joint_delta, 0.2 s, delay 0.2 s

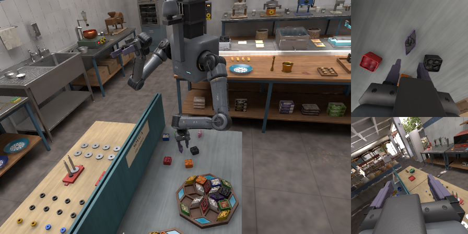R joints 56 1 -34 130 -2 -95 45, 502 -1 775, 95 30 -8, 27 -93 -26, 94. L joints 25 39 -71 110 -77 -54 33, 246 153 75, 1 0 -100, -93 38 -1, 45. Torso joints 603. Base. Camera 954 1166 1143, -46 -70 -55, -80 59 -8

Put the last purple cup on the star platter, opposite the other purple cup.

L604412337465519514544500 B500500500
